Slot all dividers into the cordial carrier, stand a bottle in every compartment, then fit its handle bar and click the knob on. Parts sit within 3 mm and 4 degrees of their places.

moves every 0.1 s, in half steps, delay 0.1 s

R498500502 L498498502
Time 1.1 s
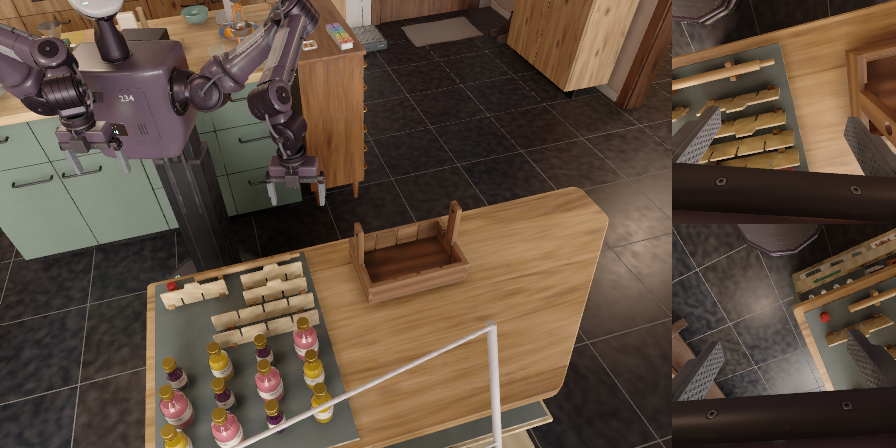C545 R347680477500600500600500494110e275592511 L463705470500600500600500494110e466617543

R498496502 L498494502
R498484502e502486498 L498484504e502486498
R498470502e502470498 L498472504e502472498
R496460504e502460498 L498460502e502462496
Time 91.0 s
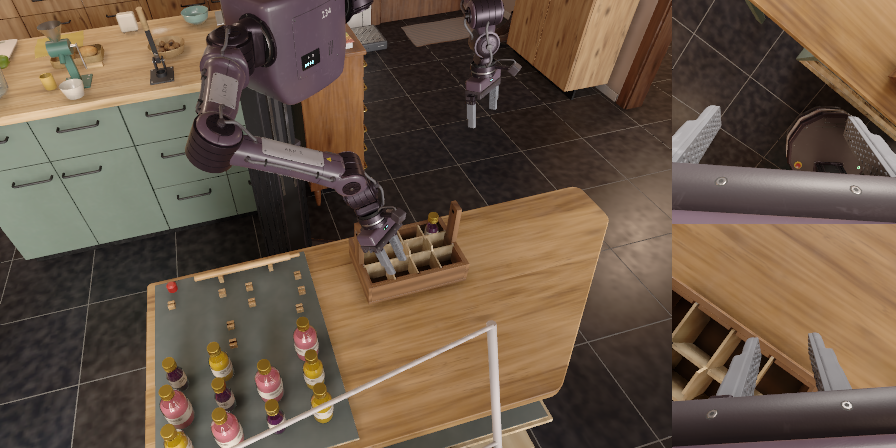C545 R520729431538587469438499421042e428631435 L594699548513599489433500425110e570611626

R437500406500524500500
R437500406498524500500
R437500406498524500500
R435498408500524500500
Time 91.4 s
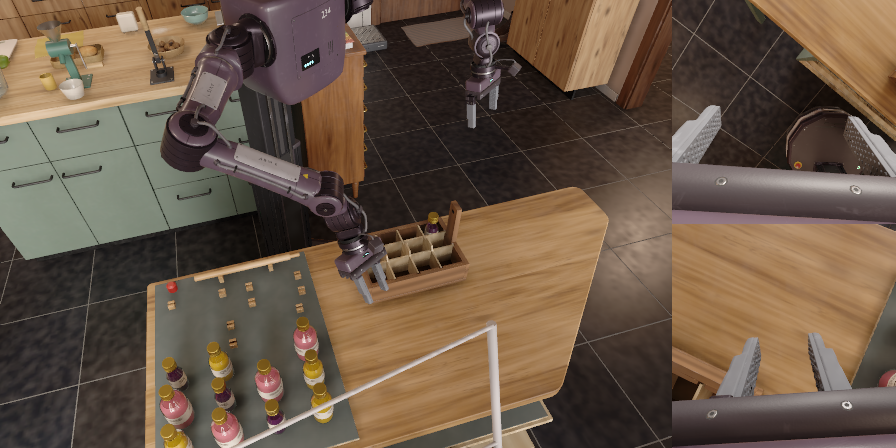C545 R508729412533587463427499432042e420630436 L594699548513599489433500425110e570611625

R433498408500524500500e478490503
R431500410498524500500
R429498412498524500500
R425500417500524502500
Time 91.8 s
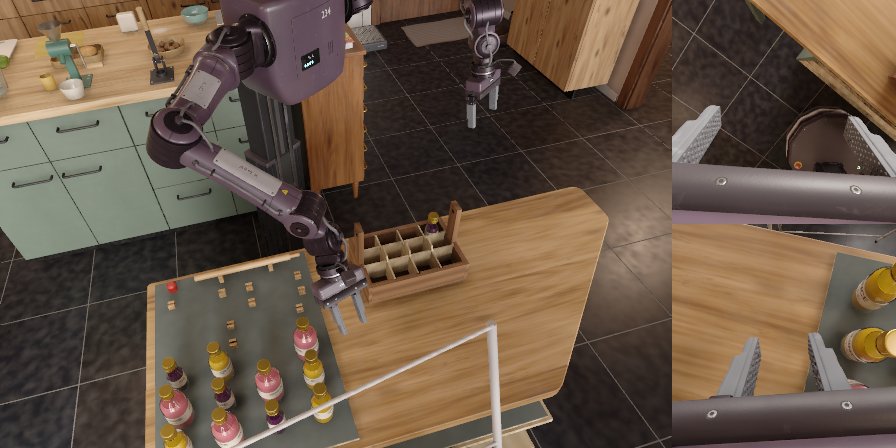C545 R494729391525587457415499447042e413629437 L594699548513599489433500425110e570611625

R423498419500524500500
R421498421498524500500
R417498423498524500500
R415498427498524500500
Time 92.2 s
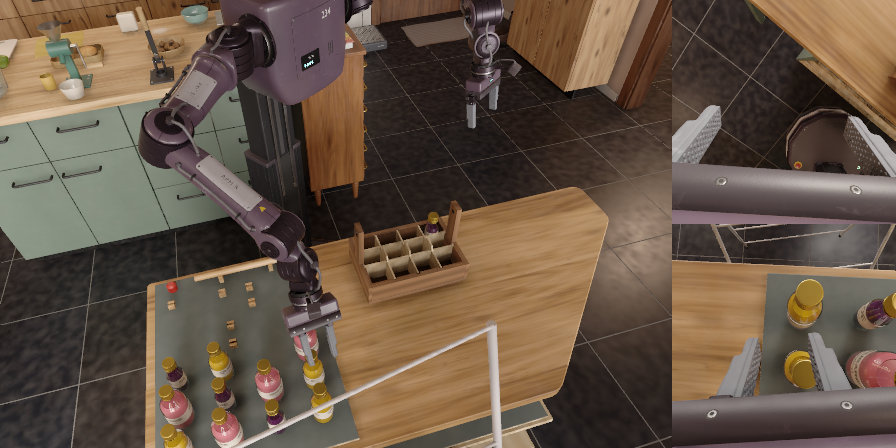C545 R477730373517587453407498463042e409629438 L594699548513599489433500425110e570611625

R415498429498522500500
R414498431500522500500
R420498441500520500500e510500498
R438498456498516500500
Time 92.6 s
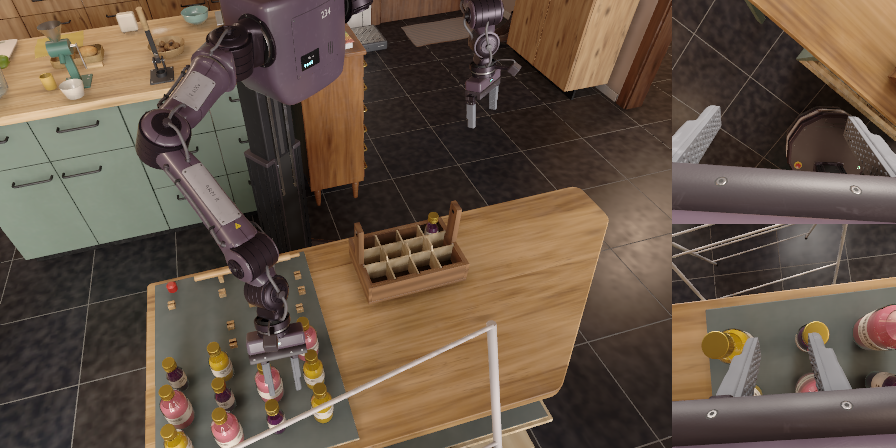C545 R458730357509587451402498480042e407630439 L594699548513599489433500425110e570611625

R463496475498510500500
R484498495
R496496502500502502500
hold
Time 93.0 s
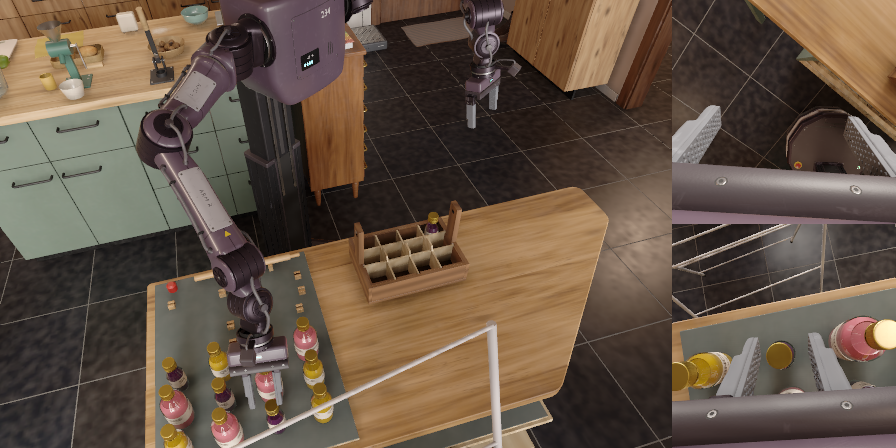C545 R451730352506587450401498486042e408630438 L594699548513599489433500425110e570611625

hold
R506520508500500496500
R510542512500498494500
R506550508
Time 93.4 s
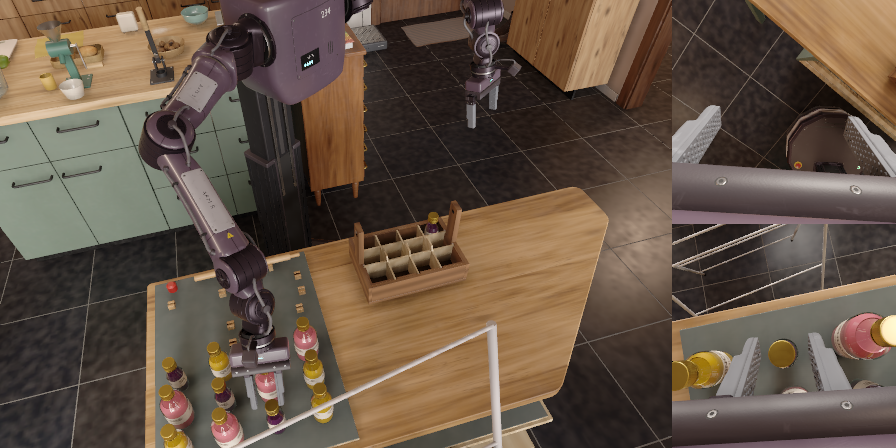C545 R452735353507587450401500486042e410632438 L594699548513599489433500425110e570611625

R504544504
R502526504
hold
hold
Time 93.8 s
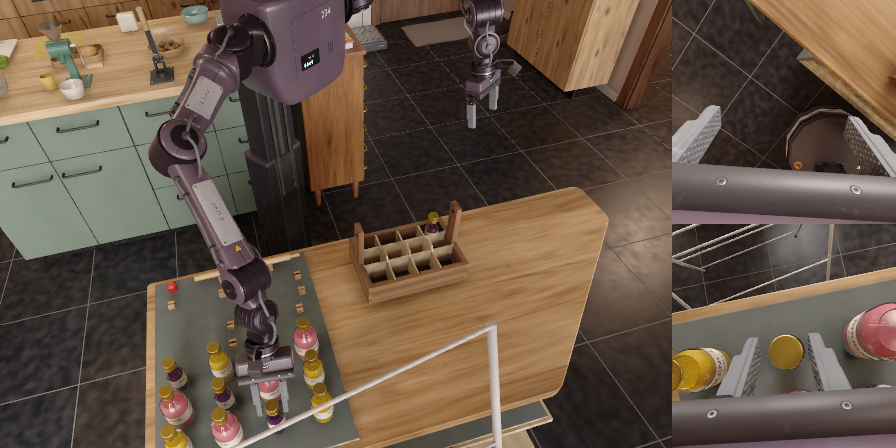C545 R453741353507587451401500486042e413636438 L594699548513599489433500425110e570611625

hold
hold
R498498502
hold
R500498504
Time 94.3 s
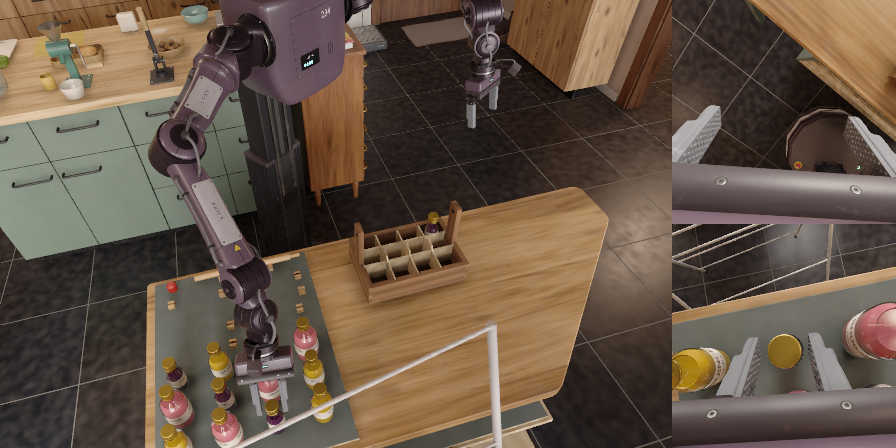C545 R453741353507587450401500486042e413636438 L594699548513599489433500425110e570611625

hold
hold
hold
R500498502500500500460
R500498502500500500460
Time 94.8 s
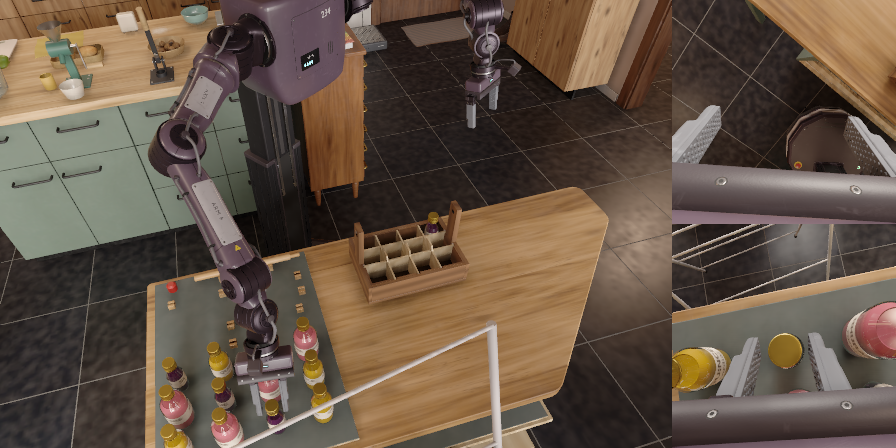C545 R453741353507587450401500486042e413636438 L594699548513599489433500425110e570611625

R500498504500500500460
hold
R498496502500500500464
hold
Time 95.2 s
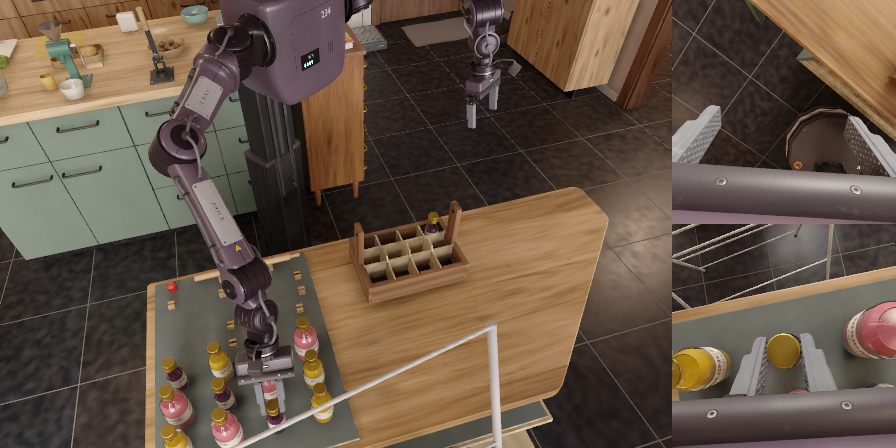C545 R453741353507587451401500485027e413636438 L594699548513599489433500425110e570611625

hold
hold
R500480504
R500454504
R500424504
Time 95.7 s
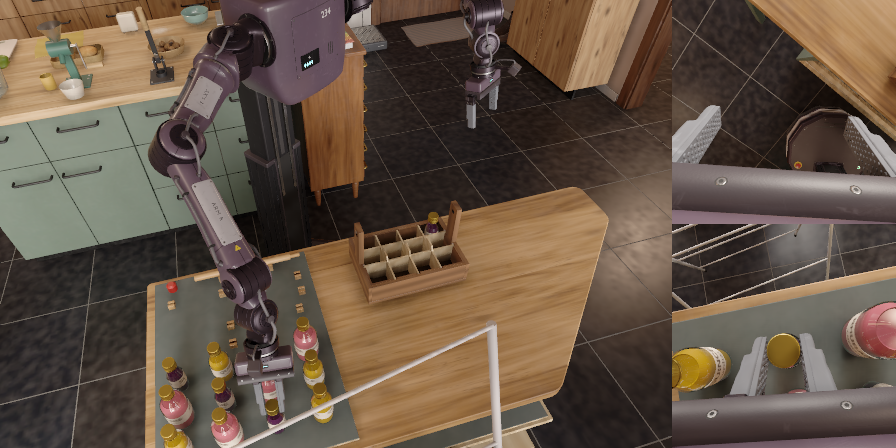C545 R453739353507587451401500485027e410634438 L594699548513599489433500425110e570611625

R500400504
R502390508
R512390514500498500500
R533404527500492500500
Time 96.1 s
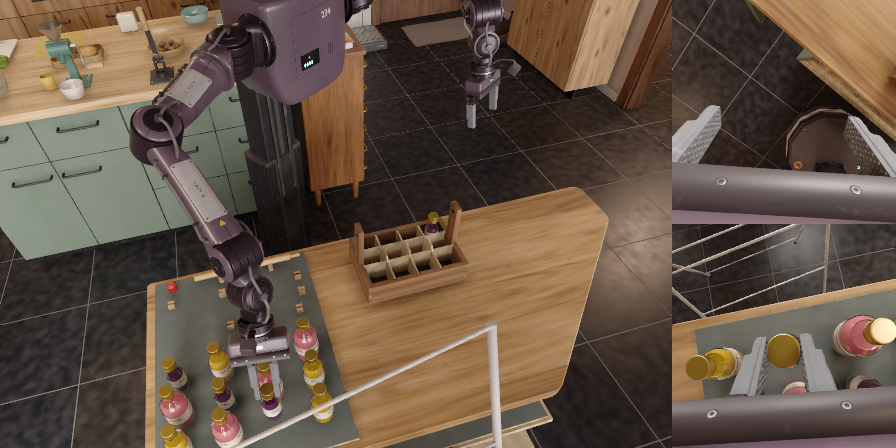C545 R454718354507587451401500485027e401626440 L594699548513599489433500425110e570611625

R558428548500484500500
R574458563500480500500
R583484573500478500500e512492494
R583500579500476500500e518490493
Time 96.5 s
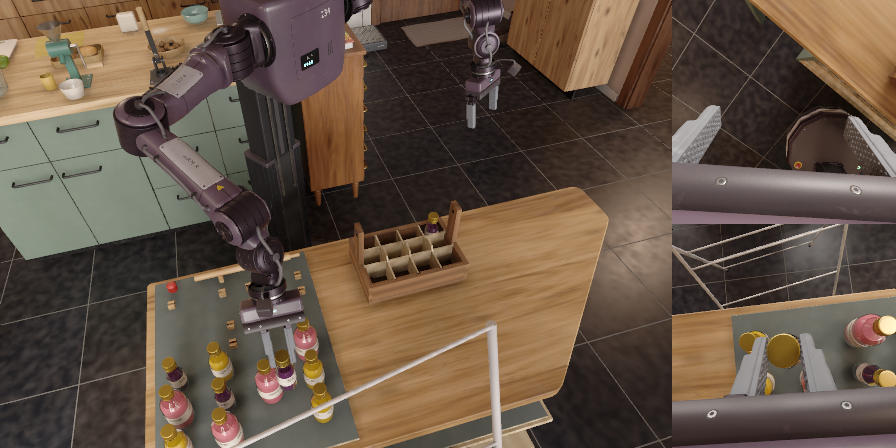C545 R467705364513587452404500473027e399624441 L594699548513599489433500425110e570611625

R579504583500476500500e516498493
R573504588500476500500e516502493
R569506592500476500500e518502493
R565506594500474498500e516500493
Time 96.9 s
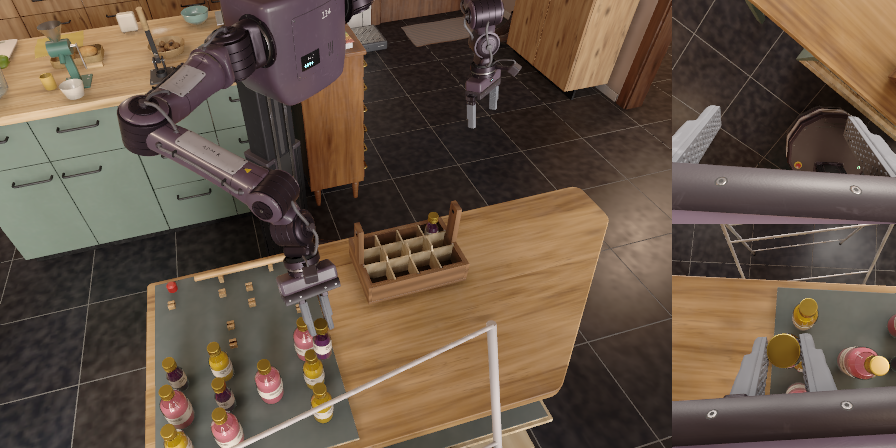C545 R482706380521587454409500458027e401624441 L594699548513599489433500425110e570611625

R563506596500474498500
R561504598500476500500
R557504598500476500500
R556506600500476500500
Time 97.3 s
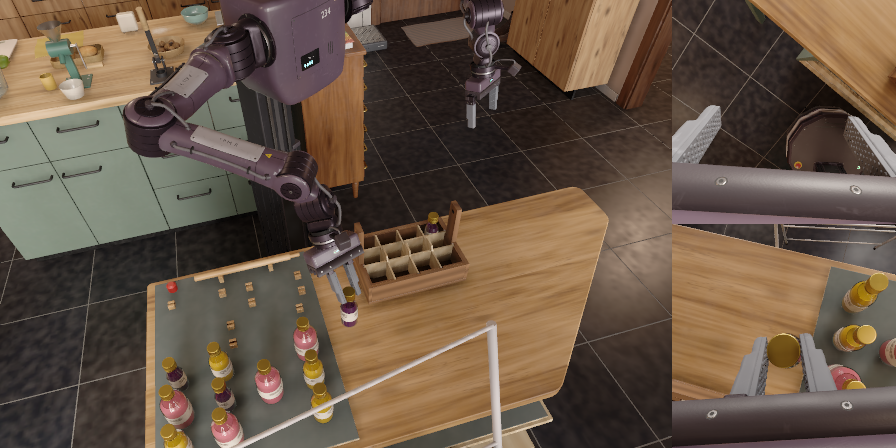C545 R496708401529586459419500442027e404624439 L594699548513599489433500425110e570611625

R554506600500476500500
R552506600502476500500e546500486
R552506600502474500500e552498488
R554504600500474498500e558496488
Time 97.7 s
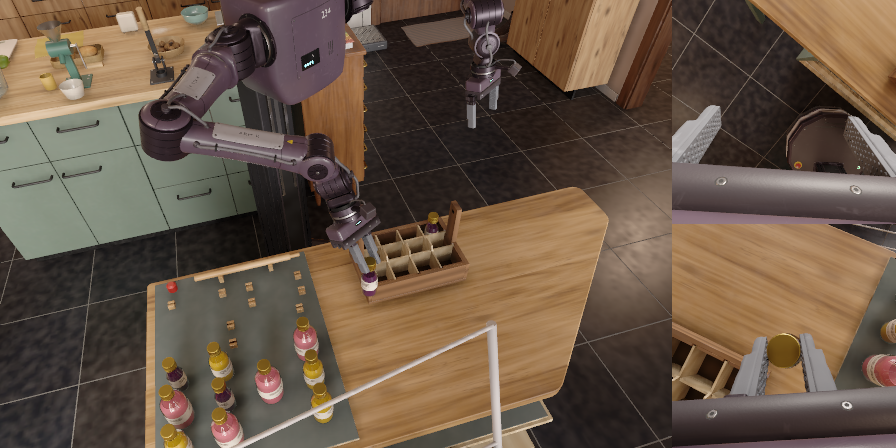C545 R508710423536587465431500428027e412625437 L594699548513599489433500425110e570611625

R552506602500476498500e564500490
R552506602500476500500
R552504602500476500500
R550506600500476500500
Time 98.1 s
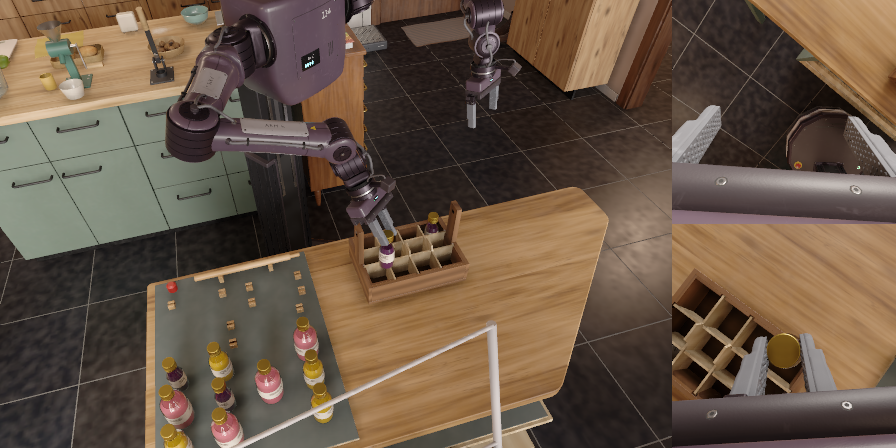C545 R520711445542586473446500416027e425625435 L594699548513599489433500425110e570611625

R551506598500476500500
R550510600500476500500
R549512598500476500500e587512517
R541516587502478500500e575508521
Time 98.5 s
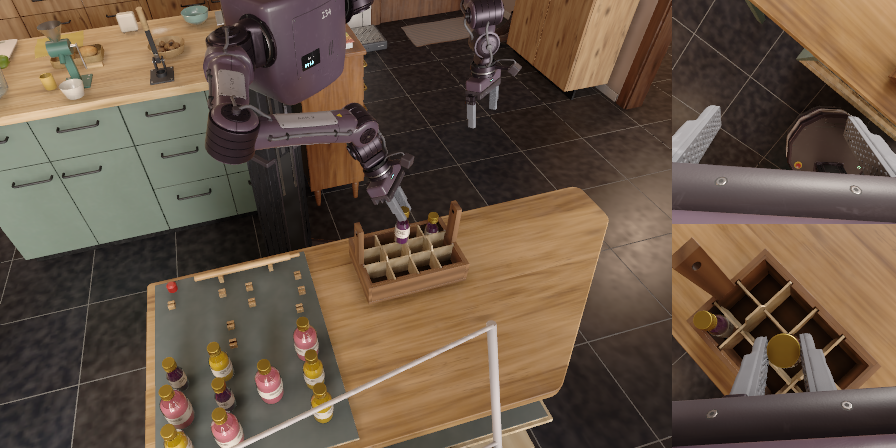C545 R533714470547587482464500407027e448628437 L594699548513599489433500425110e570611625

R530520565500484498500
R515520537500490498500
R502516514
R496510500
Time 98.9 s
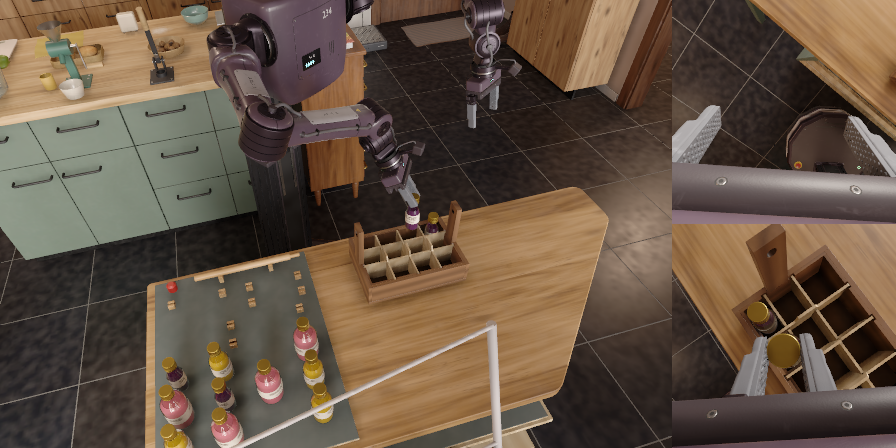C545 R539718482549586487474500403027e456630440 L594700548513599489433500425110e570611626

hold
hold
R498498500
hold
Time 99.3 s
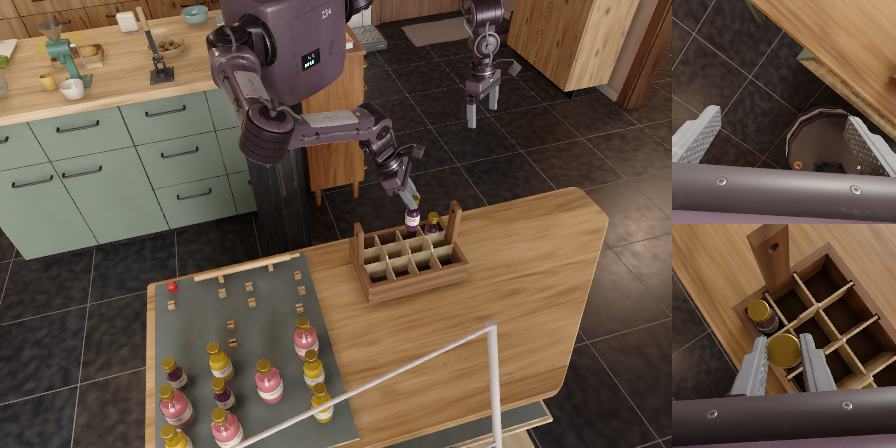C545 R539720482549586487474500403027e456631440 L594699548513599489433500425110e570611625

R496504500
R494516500
R494528498
R496532498
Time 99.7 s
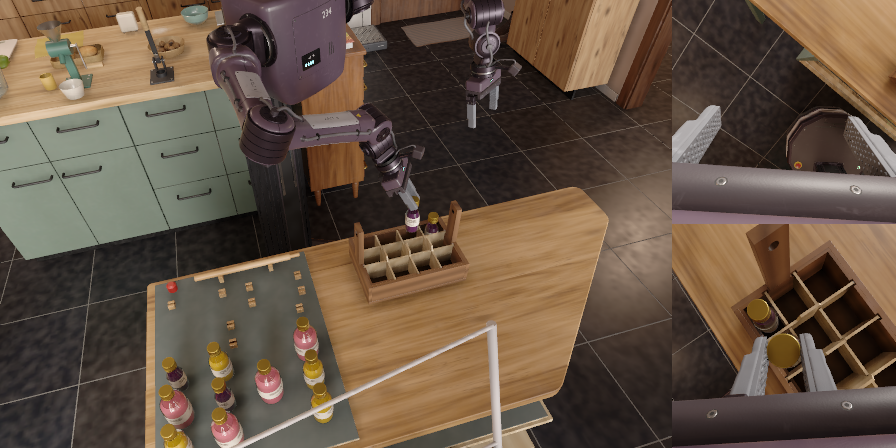C545 R539722482549586487474500403027e456633440 L594699548513599489433500425110e570611626

R496534500500500500500
R496538502
R496544500
R498548500
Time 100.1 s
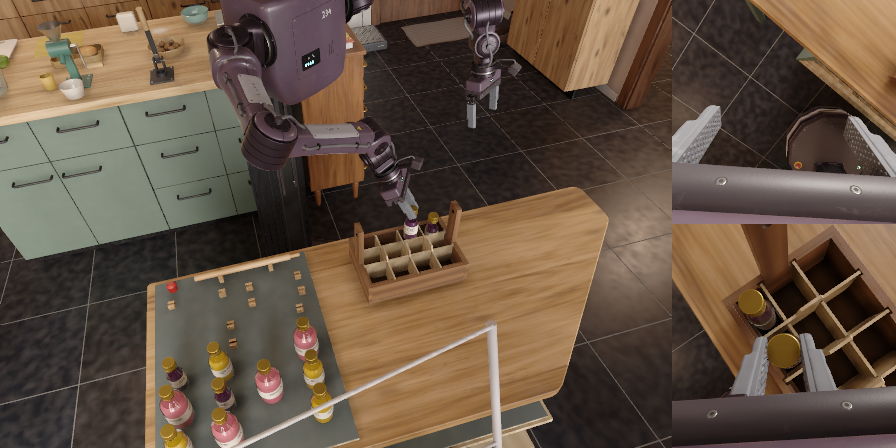C545 R539730482548587487474500403027e457636441 L594699548513599489433500425110e570611626

R496546500
R496540500
R496526500
R496510500
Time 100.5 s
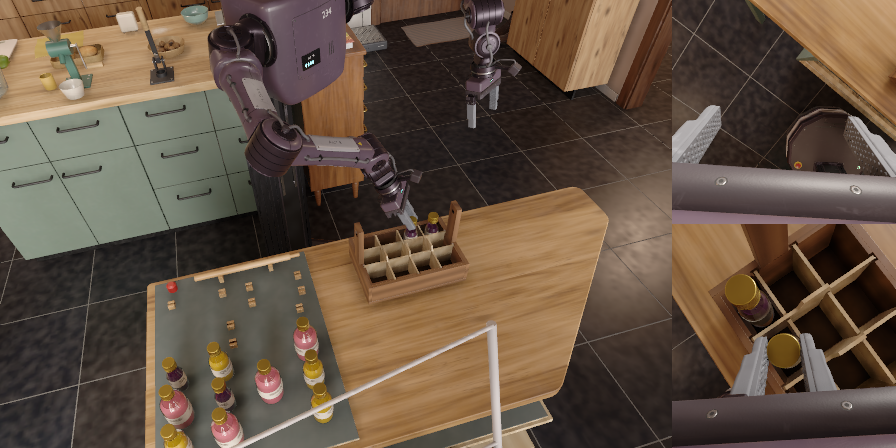C545 R539740482549586487474500403027e458642442 L594699548513599489433500425110e570611625

hold
hold
hold
R496510500502500502515
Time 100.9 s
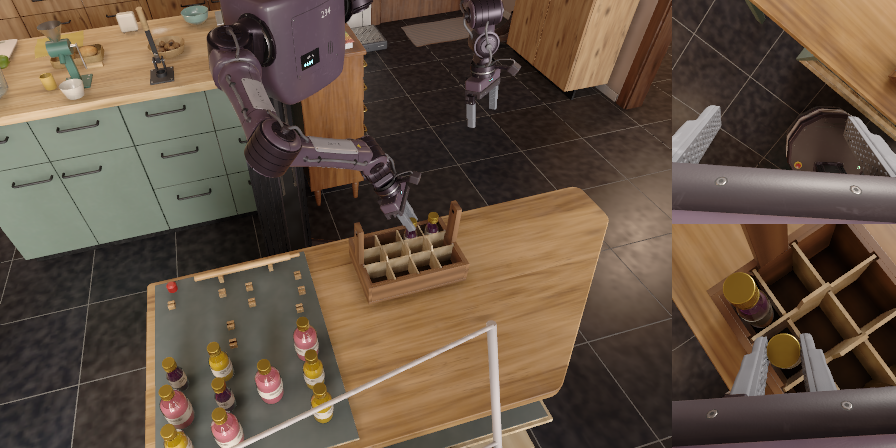C545 R539740482549586487474500403027e458642442 L594699548513599489433500425110e570611625

hold
R494510500500500502500
hold
R500504500
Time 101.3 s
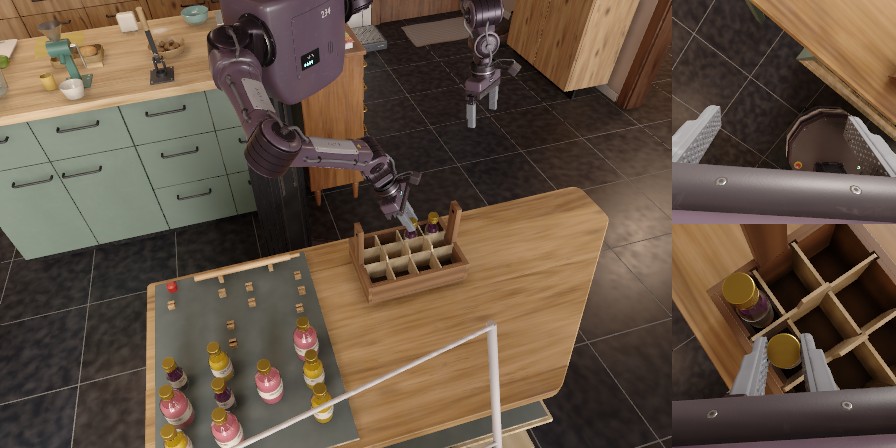C545 R539741482549586487474500403034e458642443 L594699548513599489433500425110e570611625

hold
R496482502
R494454500
R496426498e494460488
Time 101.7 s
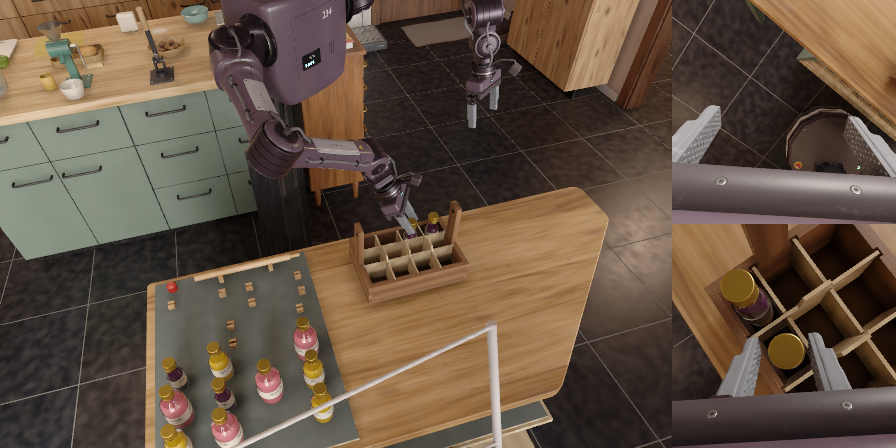C545 R539741482548587487474500403042e458642442 L594699548513599489433500425110e570611626

R496406496e492450486
R487400478500506500500e477450485
R472412455500512502500
R458438429500518502500
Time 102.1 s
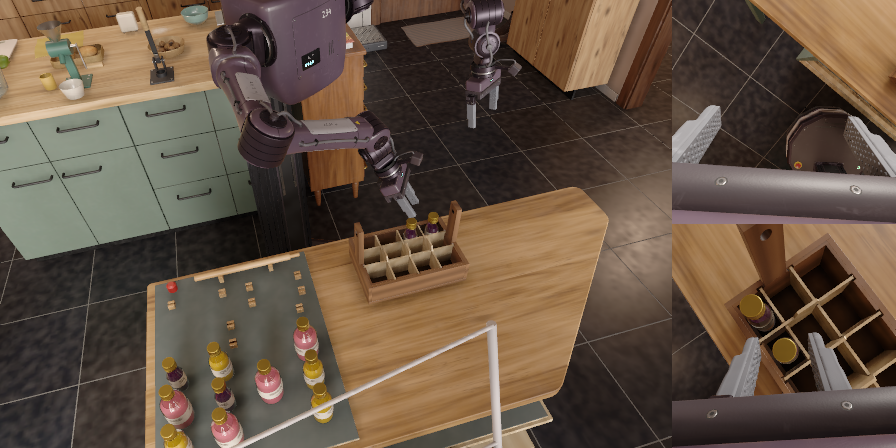C545 R538722480548586486473500404042e454632439 L594699548513599489433500425110e570611625

R447472412500524500500
R441496404500526500500
R435508404500526500500
R431512406500528500500e422494495
